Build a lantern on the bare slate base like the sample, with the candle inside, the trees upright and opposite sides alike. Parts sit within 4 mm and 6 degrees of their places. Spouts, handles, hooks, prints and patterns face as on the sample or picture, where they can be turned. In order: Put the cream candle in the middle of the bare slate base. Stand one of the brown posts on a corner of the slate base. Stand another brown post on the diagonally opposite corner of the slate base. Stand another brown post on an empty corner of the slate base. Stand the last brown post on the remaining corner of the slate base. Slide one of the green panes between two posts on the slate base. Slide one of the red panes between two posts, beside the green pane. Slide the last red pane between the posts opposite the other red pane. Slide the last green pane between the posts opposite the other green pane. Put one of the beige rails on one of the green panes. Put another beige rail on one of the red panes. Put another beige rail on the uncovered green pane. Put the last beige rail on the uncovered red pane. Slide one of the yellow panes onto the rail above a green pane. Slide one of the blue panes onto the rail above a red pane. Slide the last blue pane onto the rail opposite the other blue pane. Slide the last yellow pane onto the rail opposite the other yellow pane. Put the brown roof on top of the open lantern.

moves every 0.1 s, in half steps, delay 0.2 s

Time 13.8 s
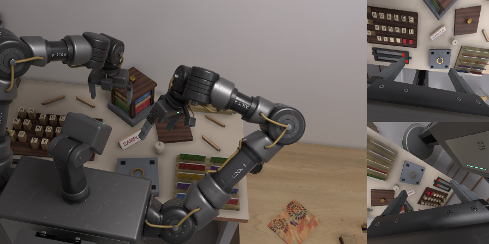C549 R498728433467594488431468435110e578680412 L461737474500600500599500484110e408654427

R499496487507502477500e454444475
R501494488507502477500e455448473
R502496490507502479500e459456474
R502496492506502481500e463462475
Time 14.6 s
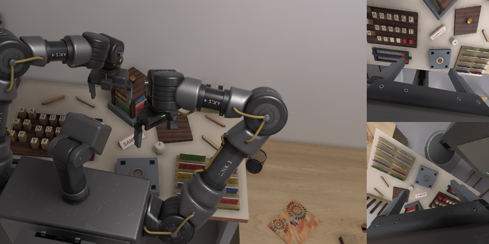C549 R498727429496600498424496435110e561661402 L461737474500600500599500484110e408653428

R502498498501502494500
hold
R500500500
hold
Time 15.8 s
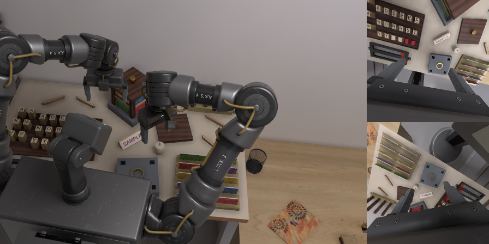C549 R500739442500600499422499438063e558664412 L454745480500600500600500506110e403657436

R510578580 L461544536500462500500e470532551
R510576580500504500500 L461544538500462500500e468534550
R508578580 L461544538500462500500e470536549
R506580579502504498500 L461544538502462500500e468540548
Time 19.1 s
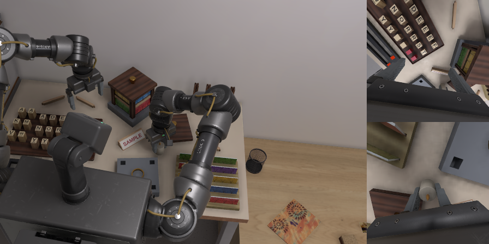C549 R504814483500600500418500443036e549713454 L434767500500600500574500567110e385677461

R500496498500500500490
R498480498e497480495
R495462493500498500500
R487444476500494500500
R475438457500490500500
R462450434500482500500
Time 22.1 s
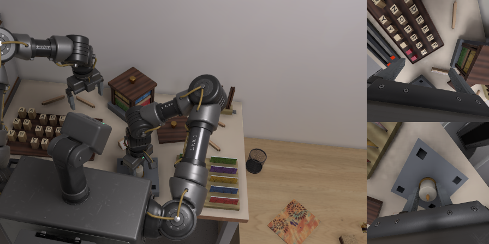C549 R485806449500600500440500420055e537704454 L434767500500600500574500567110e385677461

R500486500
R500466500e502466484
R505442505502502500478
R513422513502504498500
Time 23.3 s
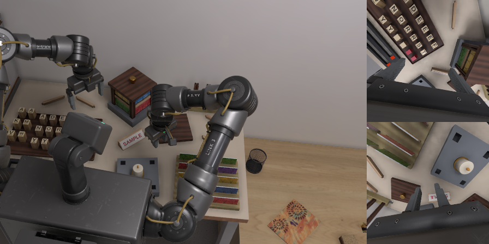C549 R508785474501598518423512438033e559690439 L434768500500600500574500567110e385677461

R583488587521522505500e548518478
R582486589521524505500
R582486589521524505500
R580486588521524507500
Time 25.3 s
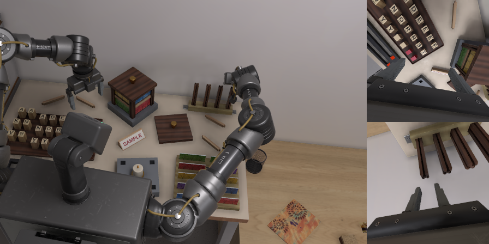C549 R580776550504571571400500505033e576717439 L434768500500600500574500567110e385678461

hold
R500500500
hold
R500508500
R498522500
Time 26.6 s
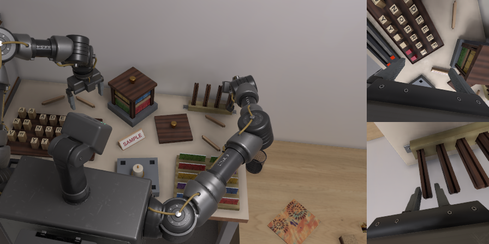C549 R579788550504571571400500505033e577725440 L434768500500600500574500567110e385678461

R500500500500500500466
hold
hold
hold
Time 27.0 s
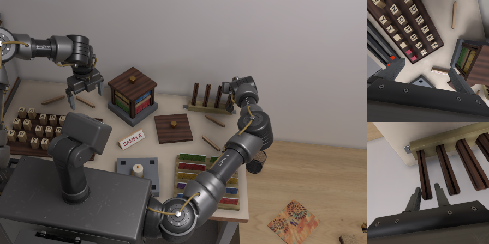C549 R579788550504571571400500505020e577725440 L434768500500600500574500567110e385678461

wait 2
R500488498
R500466498
R495440495498496500500e497460493
R483420484494492499500e497442487
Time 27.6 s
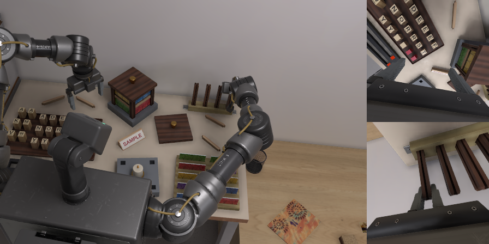C549 R579787550504570571400500505017e577724439 L434768500500600500574500567110e386678461

R464426467491484496500e500436482
R446452449485474493500
R437484436481466492500
R435500434483464494500
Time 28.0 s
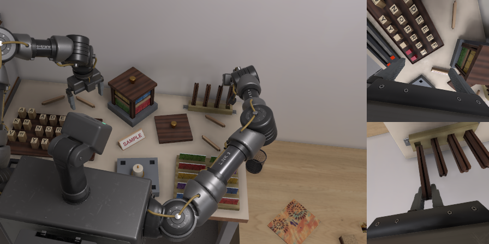C549 R574773546500574568400502497017e578712436 L434768500500600500574500567110e386678461

R433506433483462494500
R431508433484462496500
R429506433486462497500e511480480
R428506430488460499500e509478479
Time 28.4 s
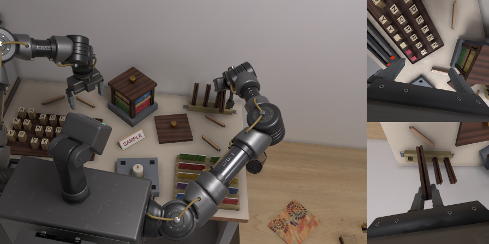C549 R561772532488581557404506471017e581707431 L434768500500600500574500567110e386678461

R430504431488460499500
R431506433490460500500
R431506433491458502500
R431504433493458505500
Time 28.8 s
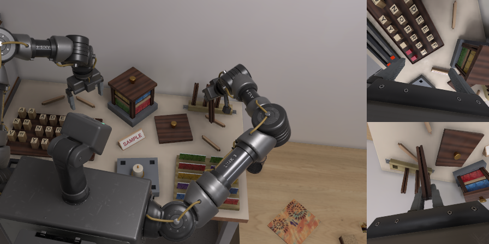C549 R547773518475586545416504446017e583703427 L434768499500600500574500567110e386678461

R433504433495460505500
R433504433495460505500e507494489
R432504431496460507500e506496491
R430502431498460508500e508500492
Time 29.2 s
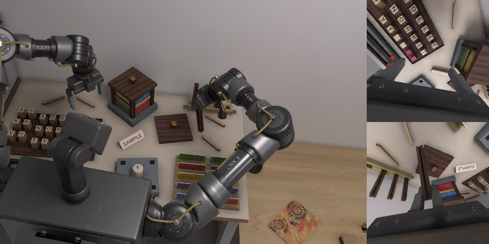C549 R533774504462587532435499424017e585702424 L434767500500600500574500567110e386678461

R432502431500460510500e510506492
R433502433501460513500e507508495
R433502433501462513500
R433502433503462513500
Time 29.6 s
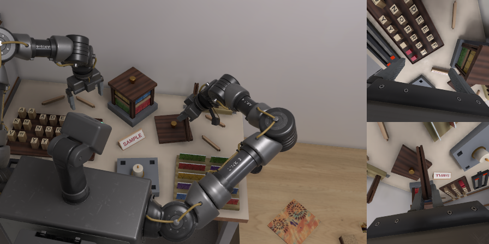C549 R519775490450584518459496409017e586703422 L434768500500600500574500567110e386677461

R431500433505462515500
R433500433504462517500
R437500436506466518500
R440502439507468516500e501514506
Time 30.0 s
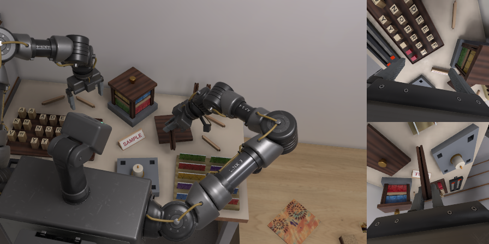C549 R505775476438579505486496401017e588706423 L434768500500600500574500567110e386677461

R452508450505474513500
R468520468504484509500
R483524484501492506500
hold
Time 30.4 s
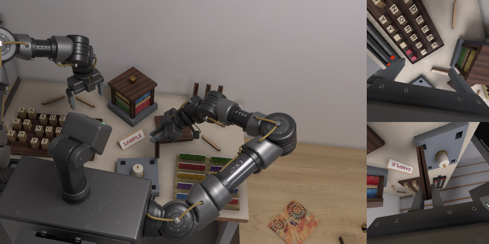C549 R494776465431572495507499400017e588710424 L434767499500600500574500567110e386678461

hold
hold
hold
R500506500
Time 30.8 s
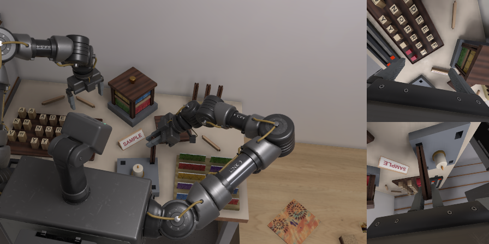C549 R493779463429570493509499400017e588711425 L434768500500600500574500567110e386678461

R500512500
R500516500
R500516500
R498520500
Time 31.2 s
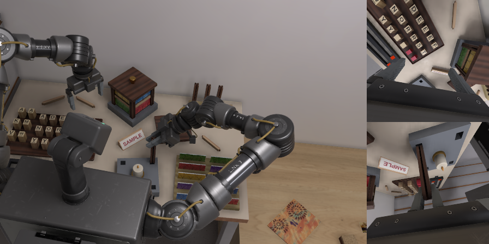C549 R493781463429571493509499400017e588713425 L434768500500600500574500567110e386678461

R500524500
R500530498
R500536500
R500534500
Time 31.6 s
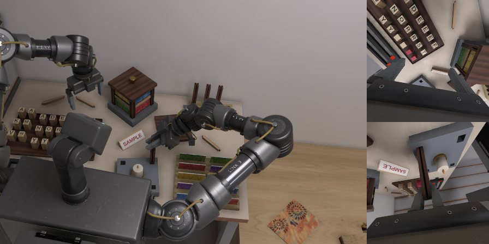C549 R493784463429570493509500400017e588715427 L434767499500600500574500567110e386678461

R500530500
R500520500
hold
R502510500
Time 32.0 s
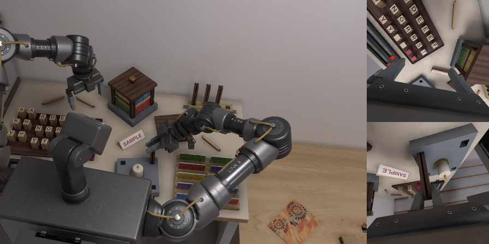C549 R492788463429570493509500400017e588717427 L434767499500600500574500567110e386678461

R502504500
R502502500e500494500
Re498492502
R500502498
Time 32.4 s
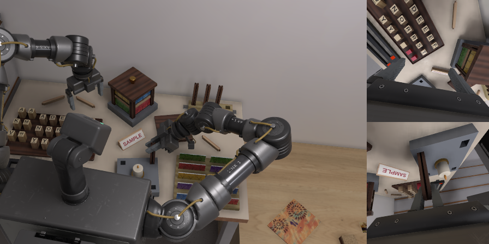C549 R492788463429570493509500400017e588717427 L434768500500600500574500567110e385678461

hold
hold
R500502498500500500517
hold
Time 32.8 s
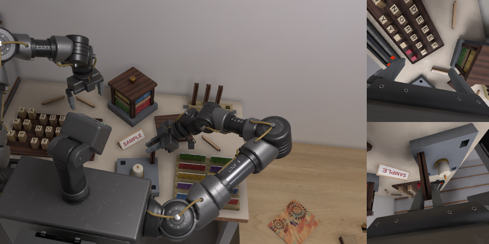C549 R492788463429570494509500400017e588716427 L434767500500600500574500567110e386677461

hold
hold
R500488500
R500466500
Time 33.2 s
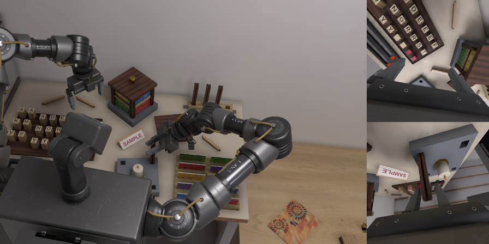C549 R493788463429570494509500400034e588717427 L434767500500600500574500567110e386677461

R503440505502500498500
R508418510505498497500
R517410522512494494500e493438478
R532418538519488490500
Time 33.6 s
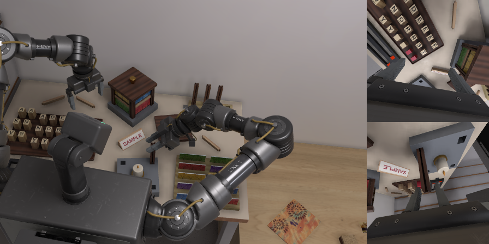C549 R493780464429571494509501400034e588711424 L434768500500600500574500567110e386677461

R545438553526484485500
R552462561531482482500
R551486563531480482500
R553500563529480482500
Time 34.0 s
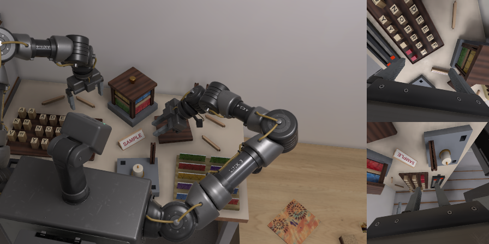C549 R500765472435576499518514403034e585699421 L434767499500600500574500567110e386677461

R554508561529480482500
R555510564529480480500e473474510
R553510563528480478500e474480515
R554510561528478478500e477494519
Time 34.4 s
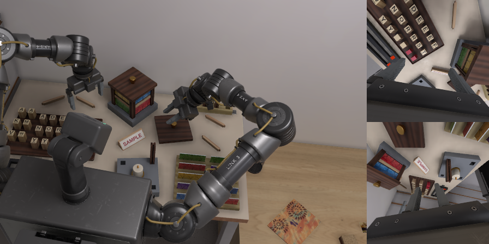C549 R512765486445583508535531412034e581694423 L434768500500600500574500567110e385677461

R554510561526478477500e483504521
R555510564526478477500e483506523
R553510563526478477500e483506523
R552510561524478477500e482510525
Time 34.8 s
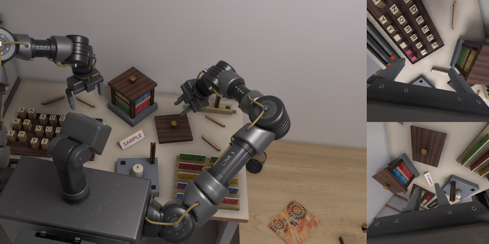C549 R523767499457589516553540425034e576694428 L434767500500600500574500567110e386677461

R552508561522478476500
R553508563522476474500e478510526
R553508563522476474500e480516526
R556510562520478474500e482520527
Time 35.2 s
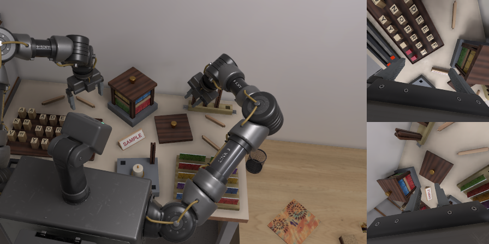C549 R534768512468591525571541442034e572696433 L434767500500600500574500567110e386677461

R556508562520478474500e479520528
R554508561518478473500e477520528
R553506563519476471500e473520529
R553506563517476471500e471524530
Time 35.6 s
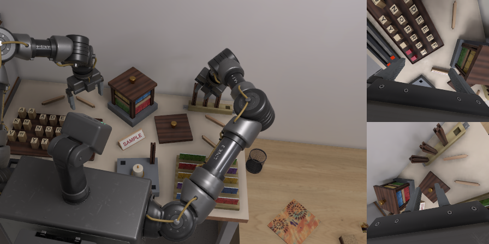C549 R545770525480592534586533461034e567700439 L434768500500600500574500567110e386677461

R553508563517476471500e470528532
R554508561517478471500e470532532
R554508560515480471500e465538535
R549506556513480472500e461540534
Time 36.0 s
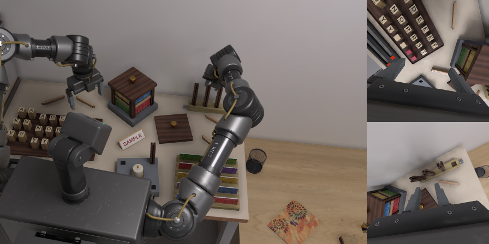C549 R556772538491590542596519480034e561706445 L434767500500600500574500567110e385677461

R537512545511484478500e469538530
R524524530507490485500
R513526515504496491500
R507514506
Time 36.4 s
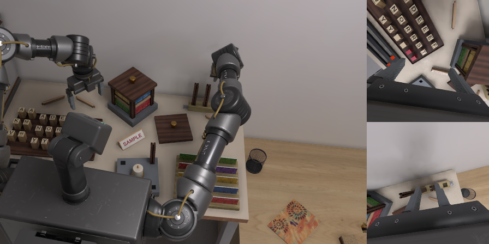C549 R565774548501587549600503494034e554714451 L434768500500600500574500567110e386678461

hold
hold
hold
hold
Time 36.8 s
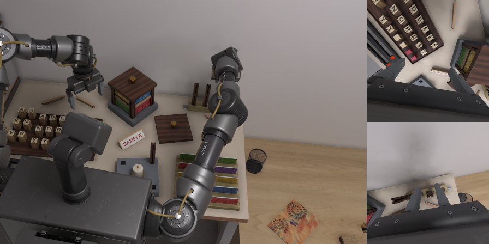C549 R566777549503587550600500495034e554715452 L434767500500600500574500567110e386678461

hold
R500514500
R500530500
R498544500
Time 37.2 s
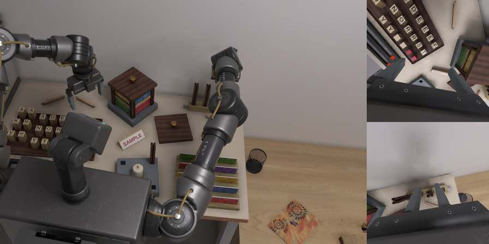C549 R566777549503587550600500495034e554715452 L434767500500600500574500567110e386678461

R500548500
R500544500
R500534500
R500518500
